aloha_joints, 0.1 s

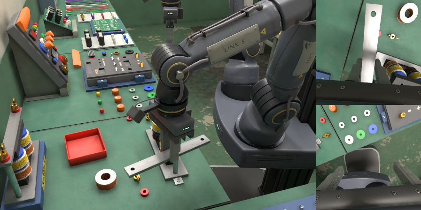R joints -26 9 7 98 -18 84 36, 360 -112 233, 0 0 -100, 0 -100 0, 110. L joints 13 4 -9 100 -19 69 16, 363 404 147, 0 -1 -100, 54 -84 1, 27. Torso joints 396. Base. Camera 378 906 604, 2 -84 -55, -100 -2 0
[0.232, 0.071, -0.162, 1.746, -0.326, 1.210, 0.274, 0.25, -0.449, 0.157, 0.114, 1.716, -0.313, 1.469, 0.626, 1.00, 0.396, 0.000, 0.000, 0.000]

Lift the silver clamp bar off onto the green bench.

[0.300, 0.142, -0.198, 1.796, -0.321, 1.058, 0.033, 0.00, -0.449, 0.157, 0.114, 1.715, -0.313, 1.469, 0.626, 1.00, 0.397, 0.000, 0.000, 0.000]
